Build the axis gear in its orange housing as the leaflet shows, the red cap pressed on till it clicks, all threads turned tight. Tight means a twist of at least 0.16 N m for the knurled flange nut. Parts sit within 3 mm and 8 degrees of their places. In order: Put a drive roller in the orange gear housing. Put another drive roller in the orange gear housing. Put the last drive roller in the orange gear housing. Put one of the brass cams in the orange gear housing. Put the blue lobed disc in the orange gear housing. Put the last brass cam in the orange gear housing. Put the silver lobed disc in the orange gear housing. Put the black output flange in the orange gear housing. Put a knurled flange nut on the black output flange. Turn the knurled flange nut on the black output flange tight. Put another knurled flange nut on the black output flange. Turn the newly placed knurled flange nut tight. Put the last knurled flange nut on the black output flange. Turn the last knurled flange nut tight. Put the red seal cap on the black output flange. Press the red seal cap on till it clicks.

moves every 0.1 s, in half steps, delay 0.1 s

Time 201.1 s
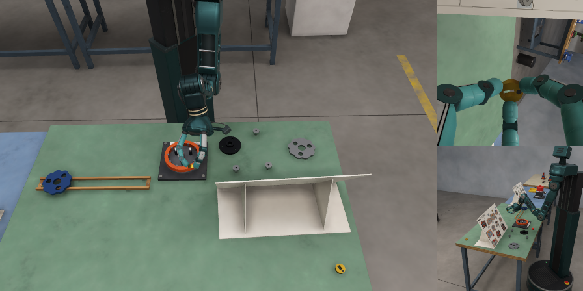C551 R467717414483552416450422461023t500481652i518510652m483510652e478714506

R469522531517554446500
R470524538520556446500
R472528545524560448500
R473530550529562448500
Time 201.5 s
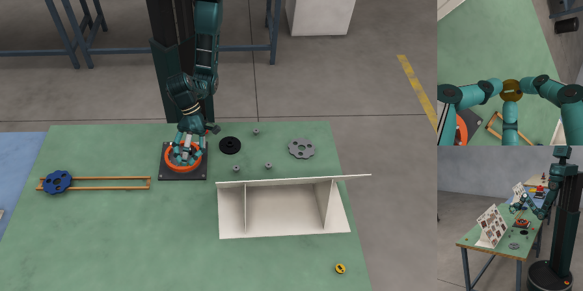C551 R461722421477570432413454482023t500481652i518510652m483510652e475714507

R475528554534566449500
R476526558537568452500
R478524559539572455500
R480526562541572459500
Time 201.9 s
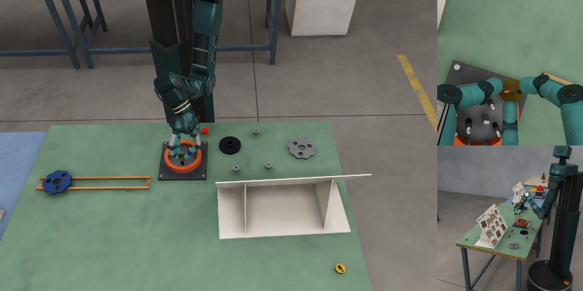C551 R455729433482591463403490522023t500481652i518510652m483510652e472714507

R490540564539560466500
R502554558537544474500
R504550535524524484500
R501538513
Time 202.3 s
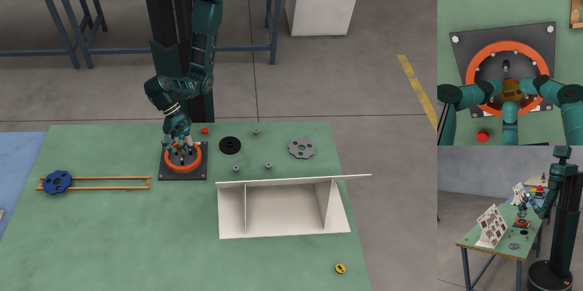C551 R453738448498600496421501562023t500481652i518510652m483510652e470714509

R501522501
hold
R500500500
hold
